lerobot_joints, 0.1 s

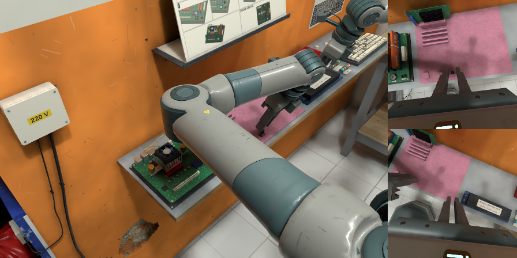R joints 110 76 -104 134 -97 76 44, 500 -359 981, 33 9 -94, 26 -97 0, 12. L joints 85 -5 -91 103 -115 97 106, 519 -162 900, 36 0 -93, 0 -100 0, 24. Torso joints 664. Base. Camera 122 486 1533, 56 -50 -66, -68 -73 -2
{"right_j1.pos": 110.1, "right_j2.pos": 75.5, "right_j3.pos": -104.2, "right_j4.pos": 133.7, "right_j5.pos": -96.9, "right_j6.pos": 75.7, "right_j7.pos": 44.4, "right_grip.pos": 9, "left_j1.pos": 85.0, "left_j2.pos": -4.7, "left_j3.pos": -90.9, "left_j4.pos": 102.9, "left_j5.pos": -115.4, "left_j6.pos": 96.6, "left_j7.pos": 106.4, "left_grip.pos": 19, "t1.pos": 664.4, "forward.pos": 0.0, "left.pos": 0.0, "turn_left.pos": 0.0}

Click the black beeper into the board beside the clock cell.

{"right_j1.pos": 110.1, "right_j2.pos": 75.5, "right_j3.pos": -104.2, "right_j4.pos": 133.7, "right_j5.pos": -96.9, "right_j6.pos": 75.6, "right_j7.pos": 44.4, "right_grip.pos": 9, "left_j1.pos": 84.3, "left_j2.pos": -4.9, "left_j3.pos": -91.9, "left_j4.pos": 102.7, "left_j5.pos": -116.3, "left_j6.pos": 96.4, "left_j7.pos": 106.6, "left_grip.pos": 19, "t1.pos": 664.4, "forward.pos": 0.0, "left.pos": 0.0, "turn_left.pos": 0.0}
